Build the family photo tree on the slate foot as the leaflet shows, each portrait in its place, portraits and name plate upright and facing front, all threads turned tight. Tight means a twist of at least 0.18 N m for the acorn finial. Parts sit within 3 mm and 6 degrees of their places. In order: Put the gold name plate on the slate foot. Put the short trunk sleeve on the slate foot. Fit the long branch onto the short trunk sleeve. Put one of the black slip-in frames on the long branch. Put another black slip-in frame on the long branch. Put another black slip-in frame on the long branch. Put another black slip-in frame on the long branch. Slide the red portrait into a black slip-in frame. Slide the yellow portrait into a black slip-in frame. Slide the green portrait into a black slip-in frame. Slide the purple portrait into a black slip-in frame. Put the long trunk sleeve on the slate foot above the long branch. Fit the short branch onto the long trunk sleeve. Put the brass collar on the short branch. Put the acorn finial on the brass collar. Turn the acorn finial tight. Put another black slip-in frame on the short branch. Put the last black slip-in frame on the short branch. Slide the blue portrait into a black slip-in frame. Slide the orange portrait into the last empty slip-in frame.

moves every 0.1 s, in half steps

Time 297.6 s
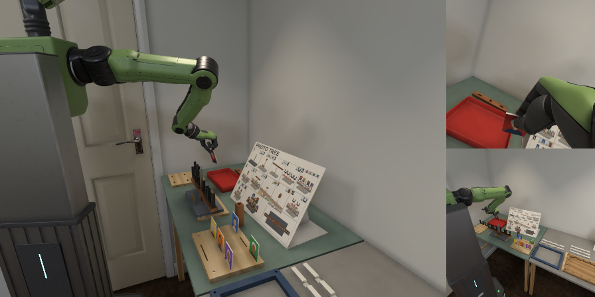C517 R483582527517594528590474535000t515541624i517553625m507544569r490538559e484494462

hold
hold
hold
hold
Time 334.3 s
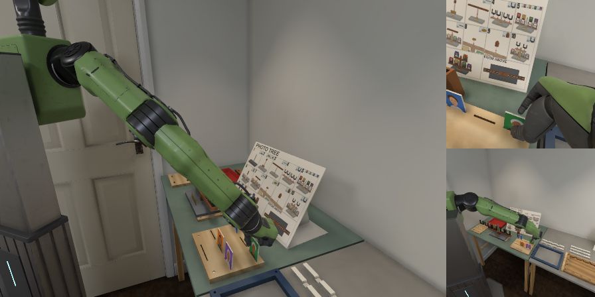C517 R521621406480592535594508534013t515527624i515567626m507544574r490540566e460522382

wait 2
Rt501505500i501494500
Rt500506500i501493500
Ri501493500
Rt500504500i501493500
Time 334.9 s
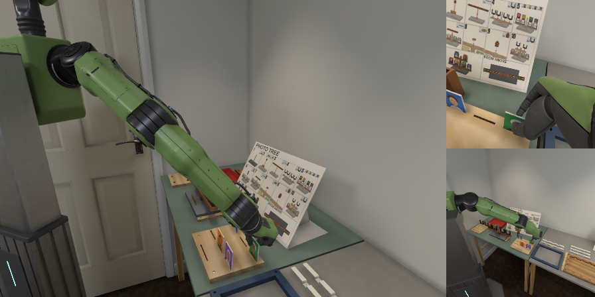C517 R521620406480592535594508534004t515532624i516559626m507544574r490540566e460522382

Rt500504500i501493500
Rt500504500i501493499
Rt500505500i500494499
Rt500505500
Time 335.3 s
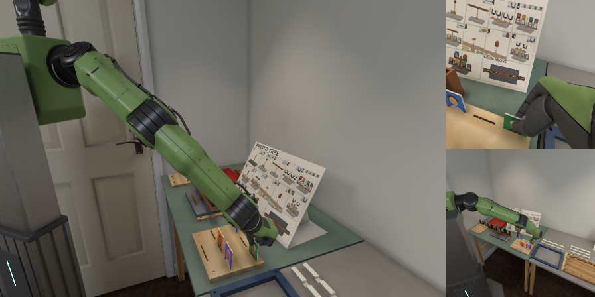C517 R521620406480592535594508534000t515537625i516552626m507544574r490540566e460522382

Rt500501499i500498499
Rt500505498i501494498m500500499r500500499
Rt501509496i502490496m500500497r500500497
Rt502513495
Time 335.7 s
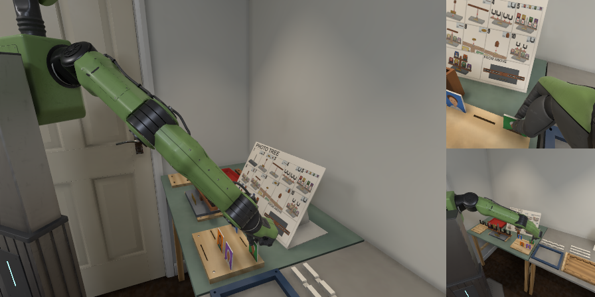C517 R521620406480592535594508534000t515535624i517548625m507544572r490540564e460522382

Rt501514496m500500497r500500497
Rt501513496m500500497r500500497
Rm500500497r500500497
hold
Rm500500497r500501497
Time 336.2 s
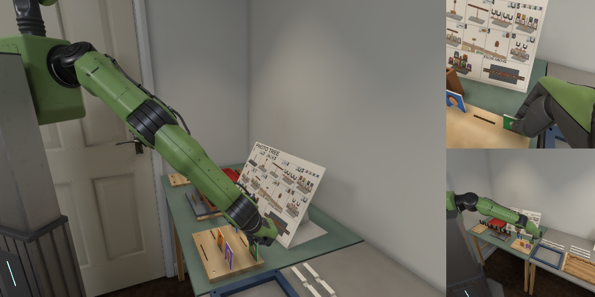C517 R521620406480592535594508534000t515535624i517548625m507544568r490540560e460522382

Rr500498499
Rr500498499
hold
Rr500499500
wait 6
R500496500
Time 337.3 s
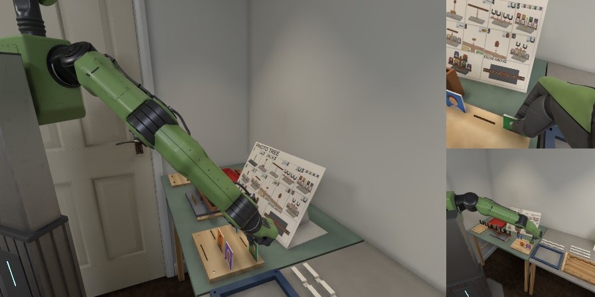C517 R521620406480592535594508534000t515535624i517548625m507544566r490538559e460522382

R500482500e500482500
R498466502e500464500
R496454502e500454500
R496454500e500454500
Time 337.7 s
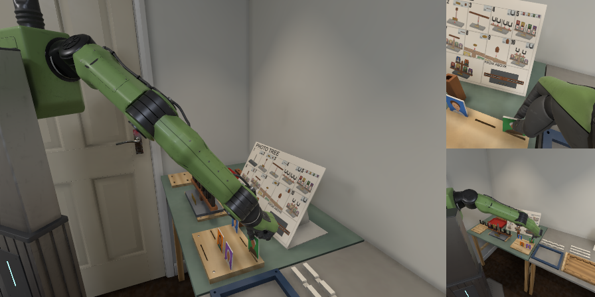C517 R521614406479592535594508534000t515536624i518548625m507544566r490538559e460516382

R498462500e500462500
R500480500
hold
hold
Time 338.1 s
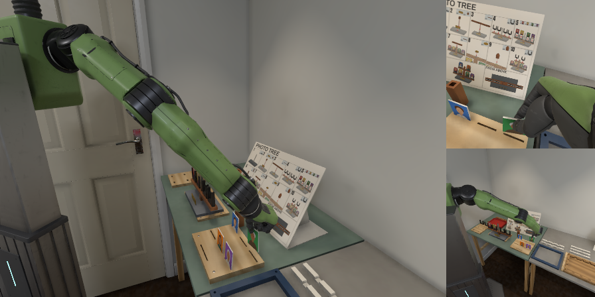C517 R520609406479592535594508534000t514536624i518548625m507544566r490538559e460511382

hold
hold
hold
B503500504
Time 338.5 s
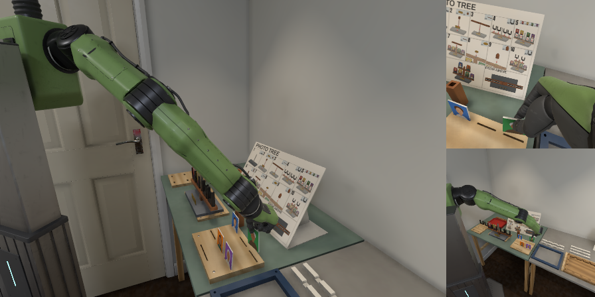C517 R521609406479592535594508534000t514536624i518548625m507544566r490538559e460511382

B509500512
B512500517
B508500513
B502500514
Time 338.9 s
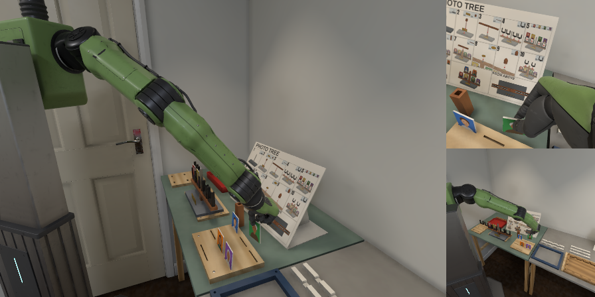C517 R523610417478592533592509537000t514536624i518548625m507544566r490538559e463511389

B500500526
R497498494 B500500542
B500500547
R501500510498500500500 B500500539
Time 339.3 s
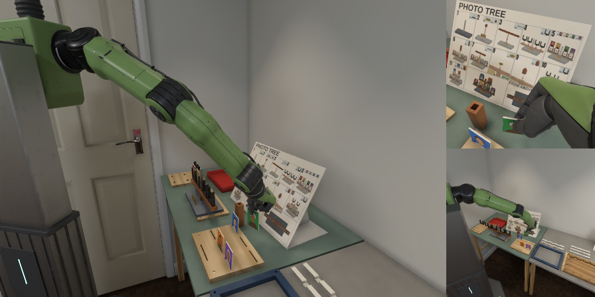C517 R524609435474592531587508548000t514536624i518548625m507544566r490538559e467511400

B500500520
R499498496
R498498489
hold
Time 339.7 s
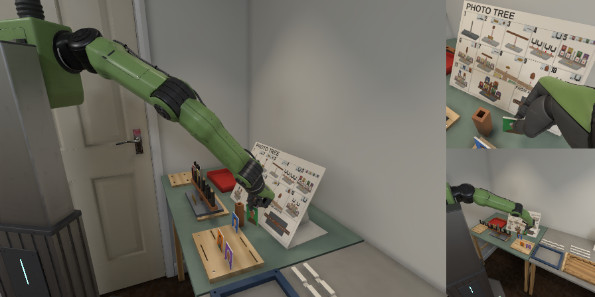C517 R524609438474592530586508550000t514536624i518548625m507544566r490538559e468511404

hold
hold
hold
hold
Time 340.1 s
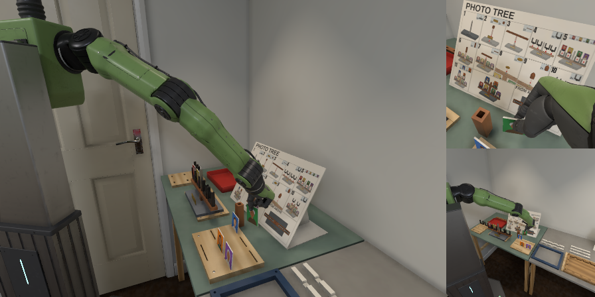C517 R524609439474592530586509550000t514536624i518548625m507544566r490538559e468511404

hold
hold
hold
R503486503505498505500
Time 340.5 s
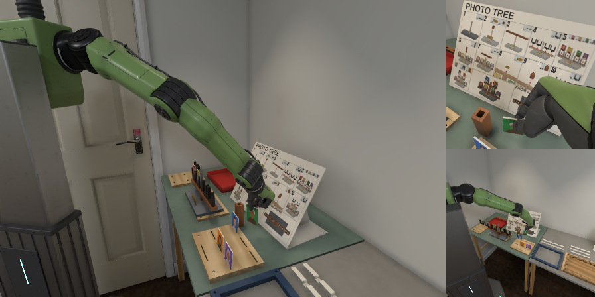C517 R524609438473591530586509550000t514536624i518548625m507544566r490538559e468511404

R506468501514496511500
R508448502521494517500
R507438508522494519500
R509446541517498518500
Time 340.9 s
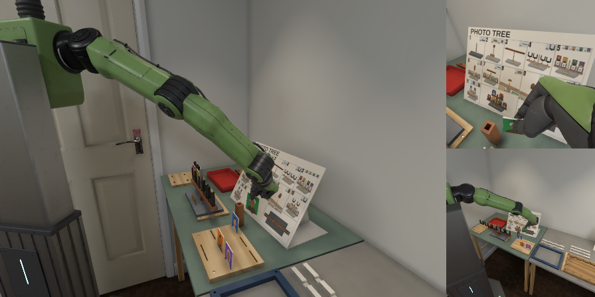C517 R525598440462583541583511554000t514536624i518548625m507544566r490538559e470510406

R510464576507504516500
R504486595496510509500
R493502597491512504500
R482510592490514500500
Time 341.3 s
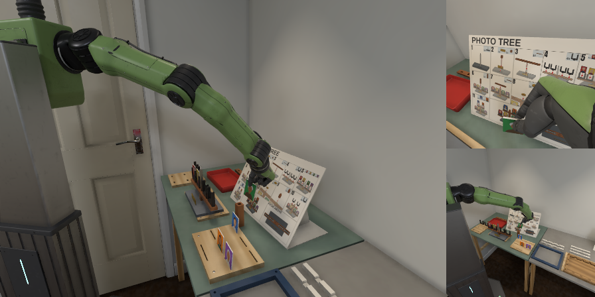C517 R525596460460581542586518548000t514536624i518548625m507544566r490538559e475503410

R473512584489514495500
R465510576487514495500
R458506569489514494500
R452502561489512494500
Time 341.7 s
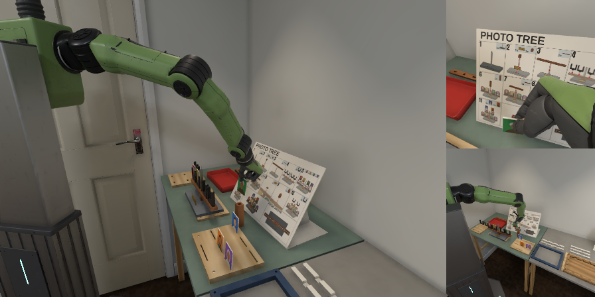C517 R517598476467586539591518537000t514536624i518548625m507544566r490538559e478497413

R445498553489512494500
R438494548490512492500
R434490539492512492500
R430484532492512492500
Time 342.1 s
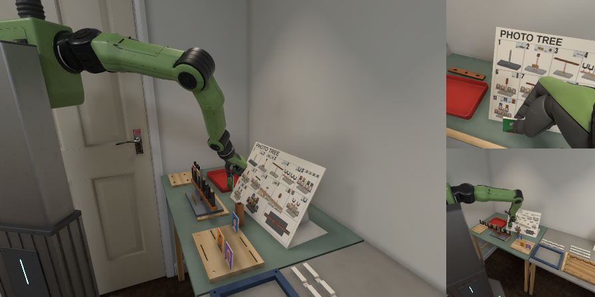C517 R504596485476590535595515527000t514536624i518548625m507544566r490538559e481493417

R425476524492512492500
R422472518492512490500
R422466511494510490500
R427462504494510490500
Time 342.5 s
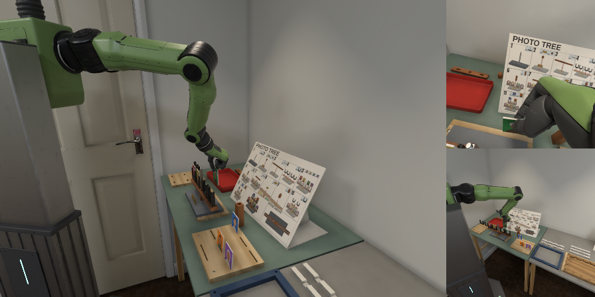C517 R488590488485593532598509518000t514536624i518548625m507544566r490538559e483488421

R435462498495508493500
R446466494497508493500
R459472493497506495500
R477484493
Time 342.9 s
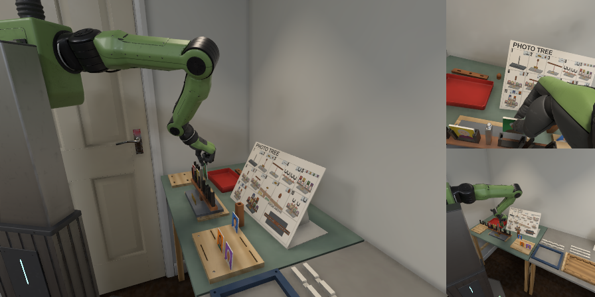C517 R478583487491595531599505513000t514536624i518548625m507544566r490538559e485484426

R492494498
R500500500500500500500
hold
hold
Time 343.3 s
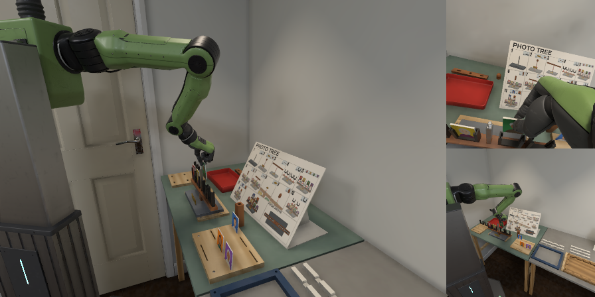C517 R478583487491595530599505513000t514536624i518548625m507544566r490538559e485483428

hold
R500508500e498514491
R500518502e498524491
R500522500e500526498
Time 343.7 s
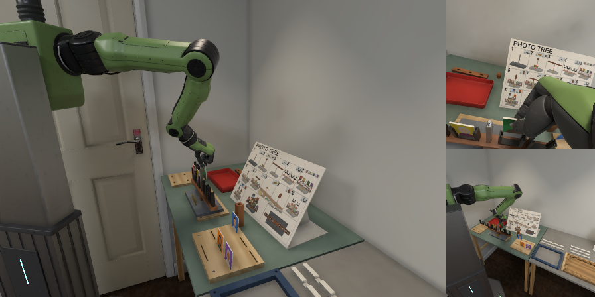C517 R478586487491595531599505513000t514536624i518548625m507544566r490538559e485486427

R500516500e500516502
Re500506502
hold
R498498500
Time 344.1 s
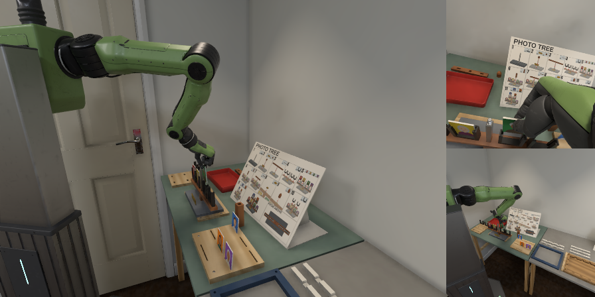C517 R478587487491595530599505513000t514536624i518548625m507544566r490538559e485488427

hold
hold
R500504500
R500508498501502504500
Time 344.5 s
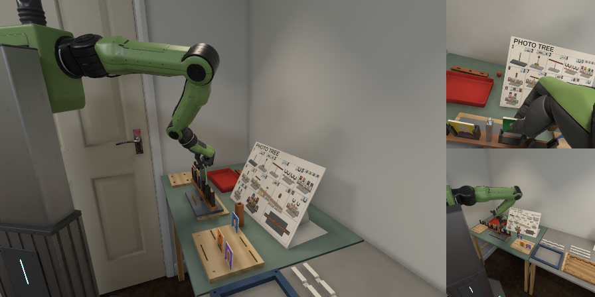C517 R478588487491595531599506513000t514536624i518548625m507544566r490538559e484489426

R501508496501502504500
R502506500501500504500
R502506500
R502506498500498502500
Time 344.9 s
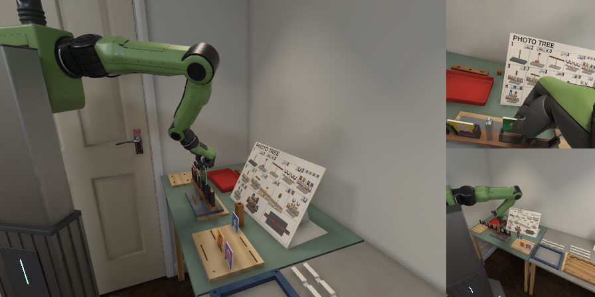C517 R478589487488594531599508512000t514536624i518548625m507544566r490538559e485488426

R502510498501498504500
R502512498501498504500
R502510500501498504500
hold
